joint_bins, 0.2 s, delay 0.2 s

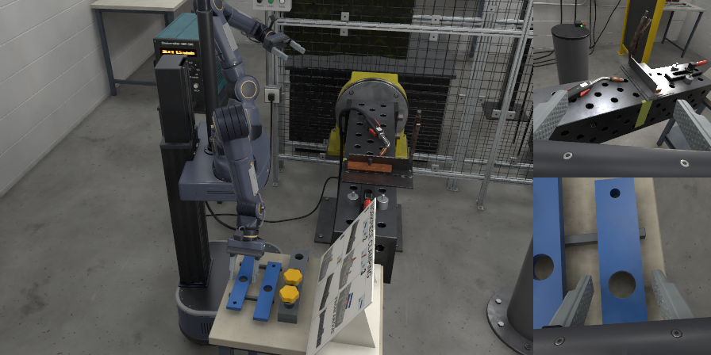R joints 77 35 5 131 -149 39 -9, 122 -547 29, -8 -51 -86, -99 15 0, 60. L joints 32 -24 -34 123 48 85 64, 262 338 427, 76 -57 -30, -58 -81 6, 110. Torso joints 521. Base. Camera 277 -1718 1177, -5 83 -55, 100 5 -2

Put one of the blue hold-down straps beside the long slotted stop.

127 128 128 128 129 129 128 140 128 128 128 128 128 128 128 255 128 128 128 128
